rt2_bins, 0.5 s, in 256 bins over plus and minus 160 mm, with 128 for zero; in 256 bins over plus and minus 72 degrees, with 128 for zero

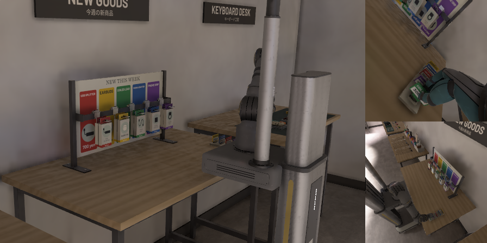R 286 -358 60, 5 0 -100, 100 0 5, 0, tips 13 33 104, 17 46 105, 4 45 105. Base. Camera -687 1516 622, 57 -79 -22, -81 -59 3

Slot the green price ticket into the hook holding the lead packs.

0 128 128 142 128 128 128 255 128 128 128 128 128 128 128 128 128 128 128 128
